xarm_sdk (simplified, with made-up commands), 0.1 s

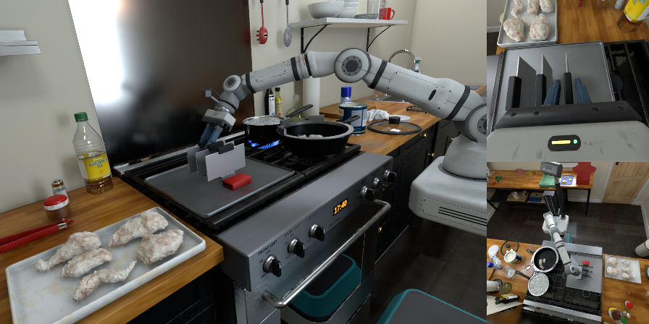R 699 520 1054, 3 67 -74, 100 -2 2, 28. Base. Camera -60 1055 1331, 69 -64 -35, -70 -71 -7
arm.set_servo_cartesian([699.0, 519.5, 1053.9, 178.4, -41.9, 89.8])
arm.set_gripper_position(216)
base.move(0.0, 0.0, 0.0)

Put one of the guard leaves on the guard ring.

arm.set_servo_cartesian([698.7, 520.6, 1052.8, 178.3, -42.0, 89.8])
